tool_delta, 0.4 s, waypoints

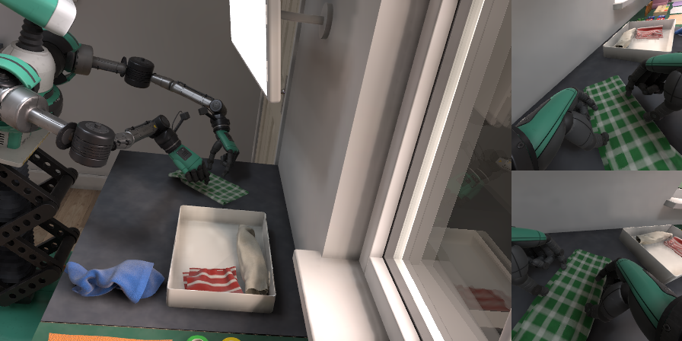R -89 769 1462, 26 90 35, 79 0 -61, 32, tips 14 14 124, 15 79 125, 7 44 75, -10 40 66, -21 39 60. L -33 770 1540, -27 91 -33, -79 -2 61, 32, tips 15 -15 124, 15 -79 125, 6 -43 74, -10 -40 66, -21 -39 60. Base. Camera 808, 6 44 90, 99 -13 0

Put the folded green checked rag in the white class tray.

R490504521499500501501t500500500i500500500m500499499r500500500l500500500 L493497520500500501501t500500500i500501500m500500500r500500500l500500500 B500500500
